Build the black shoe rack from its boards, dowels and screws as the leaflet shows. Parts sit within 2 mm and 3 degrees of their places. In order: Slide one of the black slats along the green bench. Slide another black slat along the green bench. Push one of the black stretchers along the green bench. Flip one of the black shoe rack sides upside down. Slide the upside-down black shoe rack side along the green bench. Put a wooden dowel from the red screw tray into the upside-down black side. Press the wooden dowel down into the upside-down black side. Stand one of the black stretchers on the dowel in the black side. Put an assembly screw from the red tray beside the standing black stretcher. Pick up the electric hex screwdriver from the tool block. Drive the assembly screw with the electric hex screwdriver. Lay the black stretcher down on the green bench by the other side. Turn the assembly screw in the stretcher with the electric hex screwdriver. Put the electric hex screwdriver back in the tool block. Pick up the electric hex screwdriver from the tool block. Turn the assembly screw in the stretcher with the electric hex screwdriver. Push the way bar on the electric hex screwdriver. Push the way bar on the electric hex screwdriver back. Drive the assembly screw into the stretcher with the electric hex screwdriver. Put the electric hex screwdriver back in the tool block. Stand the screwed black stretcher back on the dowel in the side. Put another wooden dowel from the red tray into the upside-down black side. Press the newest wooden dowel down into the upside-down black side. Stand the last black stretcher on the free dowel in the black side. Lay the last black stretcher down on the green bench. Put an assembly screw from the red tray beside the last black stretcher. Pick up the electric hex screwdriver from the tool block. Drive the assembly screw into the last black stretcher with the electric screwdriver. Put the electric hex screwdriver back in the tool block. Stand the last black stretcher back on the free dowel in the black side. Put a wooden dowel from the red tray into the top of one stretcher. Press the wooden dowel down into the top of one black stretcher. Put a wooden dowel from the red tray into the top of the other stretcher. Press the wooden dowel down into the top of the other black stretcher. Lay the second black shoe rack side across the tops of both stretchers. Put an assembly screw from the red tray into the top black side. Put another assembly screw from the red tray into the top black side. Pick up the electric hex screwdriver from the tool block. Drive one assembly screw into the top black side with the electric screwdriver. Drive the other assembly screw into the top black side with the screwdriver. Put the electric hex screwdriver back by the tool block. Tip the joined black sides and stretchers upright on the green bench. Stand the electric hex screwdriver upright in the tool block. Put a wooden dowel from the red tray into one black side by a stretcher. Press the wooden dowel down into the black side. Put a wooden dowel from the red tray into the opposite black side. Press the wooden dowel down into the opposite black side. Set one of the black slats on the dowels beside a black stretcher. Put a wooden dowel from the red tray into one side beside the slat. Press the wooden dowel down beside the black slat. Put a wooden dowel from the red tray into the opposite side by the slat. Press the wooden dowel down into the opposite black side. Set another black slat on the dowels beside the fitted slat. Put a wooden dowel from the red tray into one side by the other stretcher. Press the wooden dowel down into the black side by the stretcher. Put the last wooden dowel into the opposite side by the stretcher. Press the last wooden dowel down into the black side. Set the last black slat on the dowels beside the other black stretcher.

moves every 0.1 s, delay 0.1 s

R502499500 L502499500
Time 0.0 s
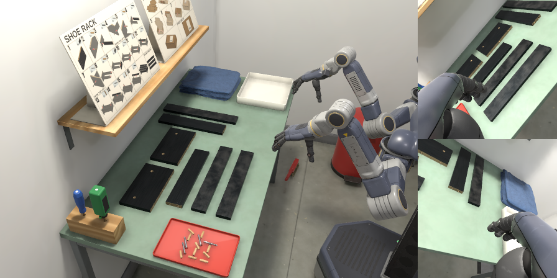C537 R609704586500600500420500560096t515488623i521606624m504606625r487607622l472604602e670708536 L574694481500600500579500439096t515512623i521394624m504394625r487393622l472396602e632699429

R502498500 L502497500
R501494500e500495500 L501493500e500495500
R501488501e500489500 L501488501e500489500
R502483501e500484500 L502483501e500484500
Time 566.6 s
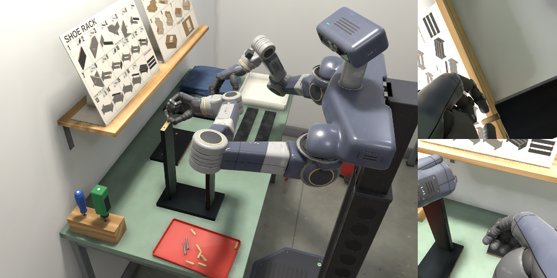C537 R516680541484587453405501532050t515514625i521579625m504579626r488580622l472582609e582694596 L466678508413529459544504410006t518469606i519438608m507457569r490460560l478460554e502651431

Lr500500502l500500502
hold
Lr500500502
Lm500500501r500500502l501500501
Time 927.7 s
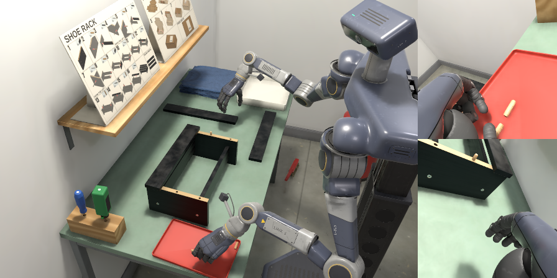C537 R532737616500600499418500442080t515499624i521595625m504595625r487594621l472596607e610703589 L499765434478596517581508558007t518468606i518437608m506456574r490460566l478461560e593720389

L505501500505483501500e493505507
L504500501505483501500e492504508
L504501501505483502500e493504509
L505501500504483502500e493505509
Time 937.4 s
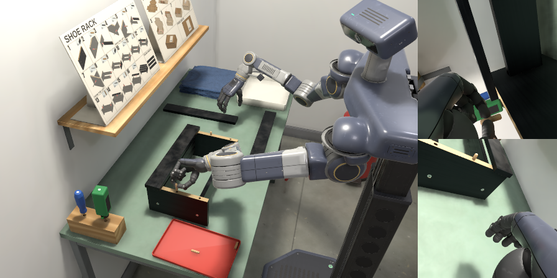C537 R532737616500600499418500442080t515499624i521595625m504595625r487594621l472596607e610703589 L473732478440541431576500435000t518464606i519446608m506456568r490459560l479460554e516667431

hold
hold
L500500498
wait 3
L501502499501500502500
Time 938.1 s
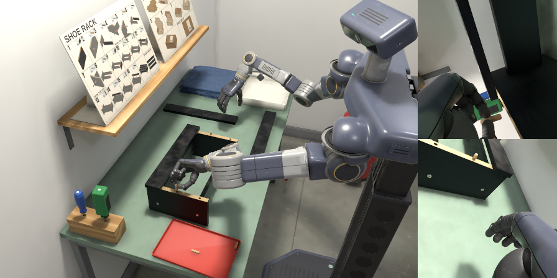C537 R532737616500600499418500442080t515499624i521595625m504595625r487594621l472596607e610703589 L472732478440541431576500435000t518464606i519446608m506456568r490459560l479460554e516667430

L501504500502500503500
L501504500502500503500
L501503499
L501502498501500501500
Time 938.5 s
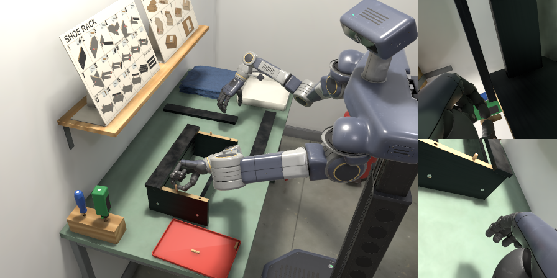C537 R532737616500600499418500442080t515499624i521595625m504595625r487594621l472596607e610703589 L472733478439541432576504435000t518464606i519446608m506456568r490459560l479460554e516669431

hold
hold
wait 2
L501501499
L501503499
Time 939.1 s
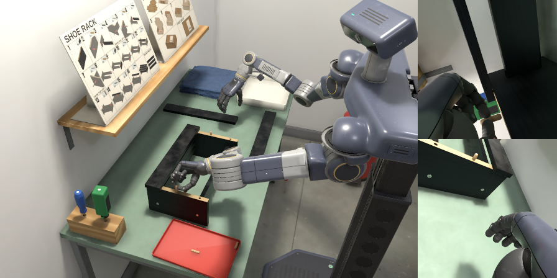C537 R532737616500600499418500442080t515499624i521595625m504595625r487594621l472596607e610703589 L472734478439541432576505435000t518464606i519446608m506456568r490459560l479460554e516669431

L500504499
L500504499
hold
Lt501497499
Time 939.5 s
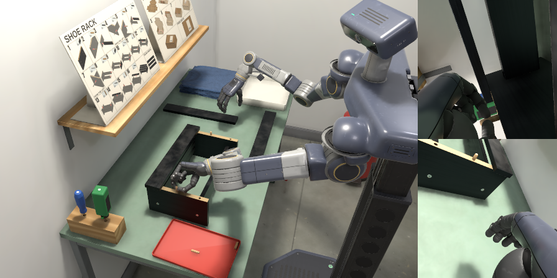C537 R532737616500600499418500442080t515499624i521595625m504595625r487594621l472596607e610703589 L472735478439540432576506435000t517464606i519446608m506456568r490459560l479460554e516670431

Li501503498m500500499r499499499
Lt502496499i501504498m500499498r499499498l500499499
Lt501498499i501502499m500500499r500500499l500500499
Lt500499500i499500500m500500501r501501501l500501500
Lt500502500i500498500l500501501
Lt500503500i499497500r500500501
Lt500505500i500496500
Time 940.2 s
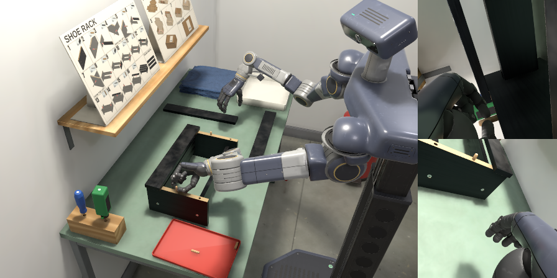C537 R532737616500600499418500442080t515499624i521595625m504595625r487594621l472596607e610703589 L472736478439541432576505435000t517465606i519445608m506456567r491459560l479460554e516671431

Lt500505501i499493500m500500502r500500501l501500501
Lt500502501r500500502l500500502
Lm500500502r500501503l501501503
Lm500500505r500501503
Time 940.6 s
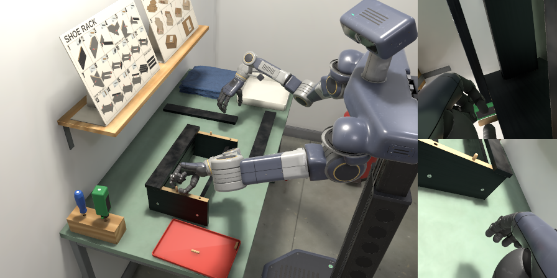C537 R532737616500600499418500442080t515499624i521595625m504595625r487594621l472596607e610703589 L472736478439541432576505435007t517469607i518438608m506456569r491459562l479460556e516671431

Lr499500502l500501502
Lr499500502l500500502
hold
L501497499r500500502
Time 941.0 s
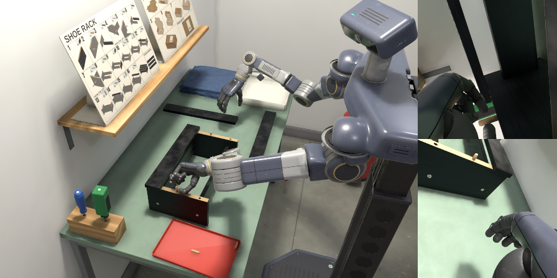C537 R532737616500600499418500442080t515499624i521595625m504595625r487594621l472596607e610703589 L472736478439541432576505435007t517469607i518437608m506456574r490460565l479461559e516671431

L501494499
L501490498
L501487498
L502488497499500501500e499492501
